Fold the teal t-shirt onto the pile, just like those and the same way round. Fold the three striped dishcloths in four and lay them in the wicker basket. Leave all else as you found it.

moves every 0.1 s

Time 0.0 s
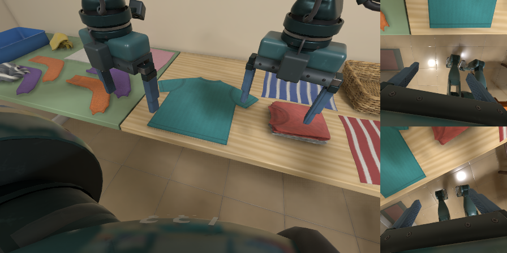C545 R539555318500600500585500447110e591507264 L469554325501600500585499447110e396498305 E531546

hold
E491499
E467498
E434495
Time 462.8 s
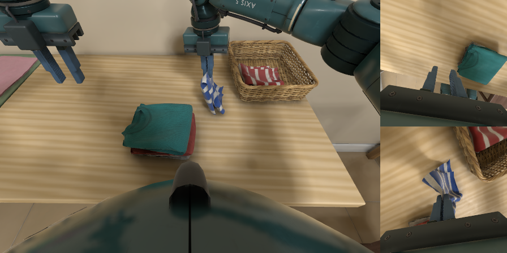C551 R512578364511599497596489474003e561527315 L438555328499600500600501499029e380522286 E500552

R508480498
R507480497500499501500
R507480498
R508480498500499501500
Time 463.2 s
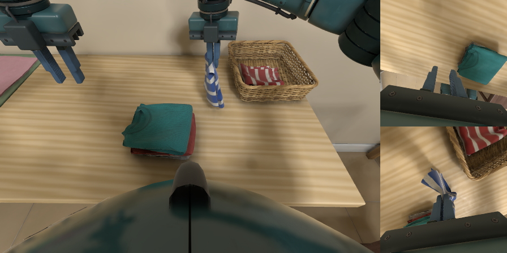C551 R515569363509600497596490475003e565522314 L438555328500600500600500499029e380522286 E500552

R507481498500499501500
R506483498500499501500
R505488498
R503491499
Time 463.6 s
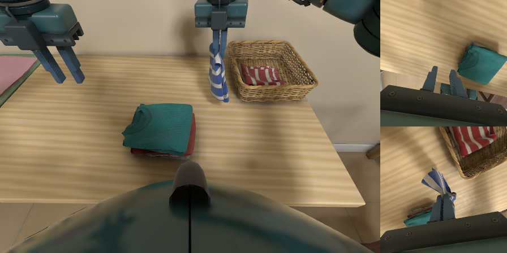C551 R518562362508600497597491476003e568519313 L438555328499600500600501499029e380522286 E500552

hold
R500498500
hold
hold
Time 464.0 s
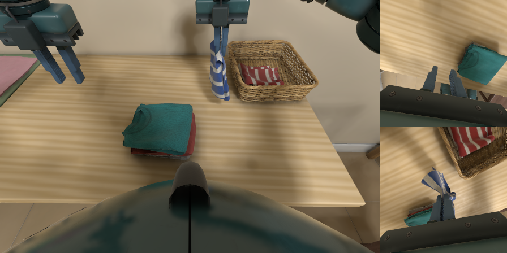C551 R518561362508600497597491476003e568519313 L438555328499600500600501499029e380522286 E500552

hold
hold
hold
hold
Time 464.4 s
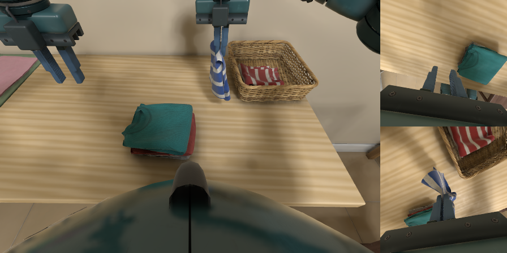C551 R518561362508600497597491476003e568519313 L438555328499600500600501499029e380522286 E500552

hold
hold
hold
hold
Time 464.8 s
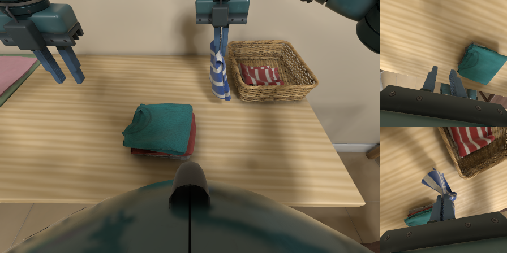C551 R518561362508600497597491476003e568519313 L438555328499600500600501499029e380522286 E500552

hold
R502496500501499501500
R505492501502499501500
R508487503503499500500
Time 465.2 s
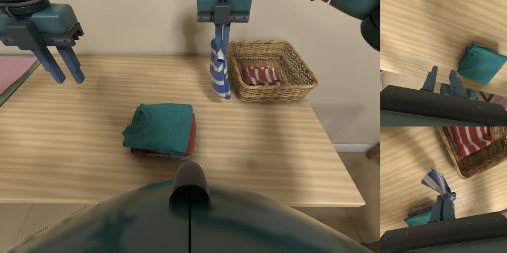C551 R519559362508600499597492477003e569518312 L438555328499600500600501499029e380522286 E500552

R511484504503499500500
R514481505504499501500
R518480507504499501500
R520483508504499500500
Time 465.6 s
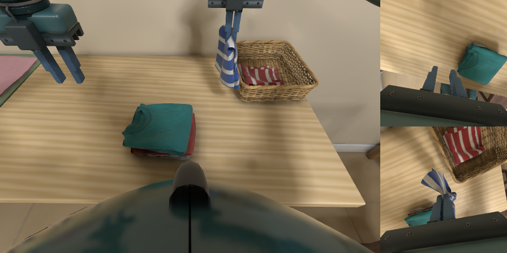C551 R525552365507600505597494478003e573514311 L438555328499600500600501499029e380522286 E500552

R521488508504499500500
R523492509504499500500
R525494510503499501500
R526495511503499501500
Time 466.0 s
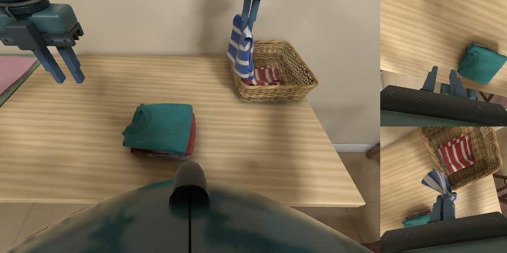C551 R535548368506599510598496479003e579513308 L438555328500600500600500499029e380522286 E500552

R527495511503499500500
R528495512503499500500
R528497512503499500500
R529498512503499501500
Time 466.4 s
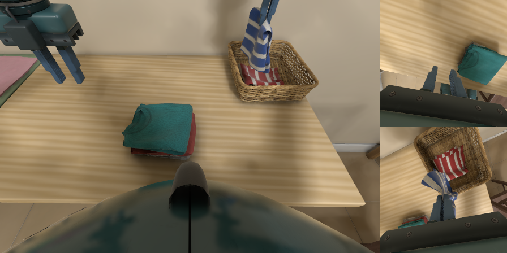C551 R547546373506599514598497480003e585513306 L438555328500600500600500499029e380522286 E500552

R529499512503498501500
R529499512503499500500
R529500512504499500500
R530502512504499500500
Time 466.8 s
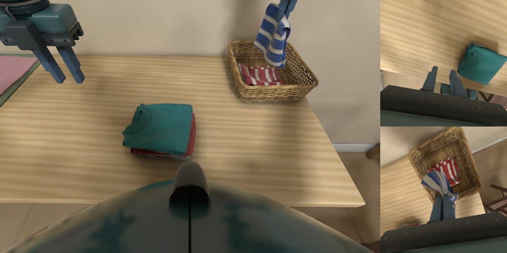C551 R559545378505598519598499482003e590514304 L438555328500600500600500499029e380522286 E500552

R532503512503499500500
R531505512503499499500
R528506512504500499500
R522507511504500500500
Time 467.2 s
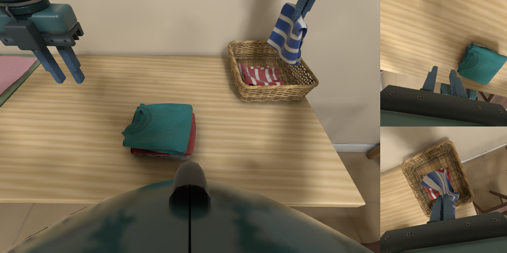C551 R572547383505597524599499483003e594516302 L438555328499600500600500499029e380522286 E500552

R517509511503500500500
R510514511502499500500
R506520510
R504522508501500500500
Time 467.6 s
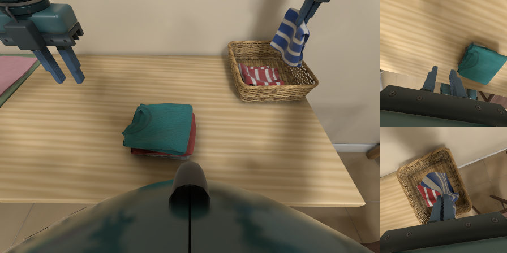C551 R577553388505596527599499484003e594519303 L438555328499600500600501499029e380522286 E500552

R503521506
R501517503501500500500
R500513502
R500507501
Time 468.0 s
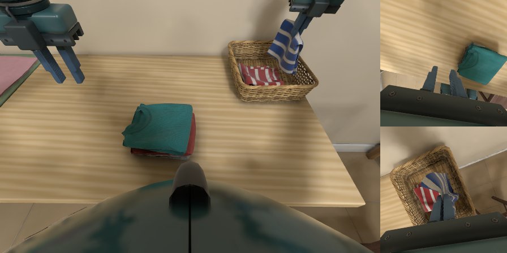C551 R578561389505596528599500483003e595522303 L438555328499600500600501499029e380522286 E500552

hold
hold
hold
hold
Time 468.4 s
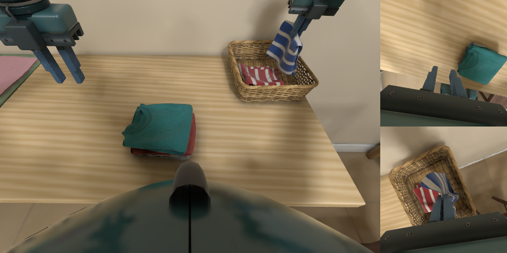C551 R578561390505596528599500483003e595523303 L438555328499600500600501499029e380522286 E500552

hold
hold
hold
hold
